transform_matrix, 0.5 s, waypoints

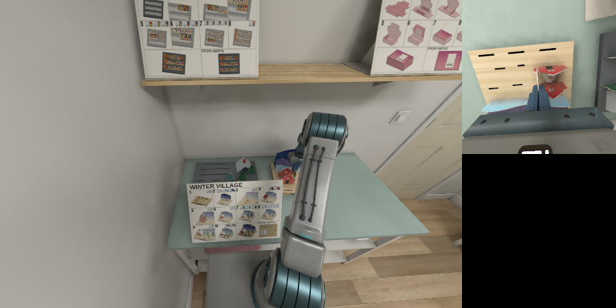R 585 -255 124, -1 -1 -100, 8 100 -1, 1. Base. Head -3 43. Camera 7 146 810, 73 -4 -68, -5 -100 0
matrix: -0.996 0.084 -0.015 0.585 0.084 0.996 -0.007 -0.255 0.014 -0.008 -1.000 0.124; gripper: 0.001
base: 0.000 0.000 0.000
head: -0.049 0.751

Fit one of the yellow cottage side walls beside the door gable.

matrix: -0.996 0.084 -0.014 0.585 0.084 0.996 -0.007 -0.255 0.013 -0.008 -1.000 0.103; gripper: 0.000
